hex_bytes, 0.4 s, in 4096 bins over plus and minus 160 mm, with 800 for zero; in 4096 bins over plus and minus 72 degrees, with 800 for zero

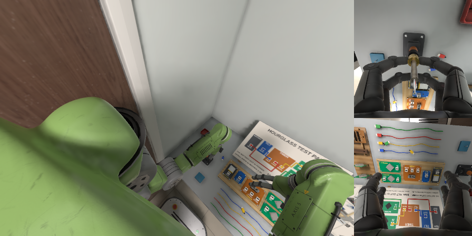R 396 602 84, 0 100 0, -75 0 66, 126, tips 18 -74 147, 18 74 147, -18 74 147, -18 -74 147. L 213 750 324, 0 100 0, 70 0 72, 15, tips 19 16 130, 18 -15 131, -18 -7 128, -18 6 128. Base. Camera 837, 0 77 64, 100 0 0

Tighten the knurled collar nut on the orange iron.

80080080080080080000080080080080080080080080080080080080085A74A80080A7F9DA8FFB800800800800800800800800800800800800800800800
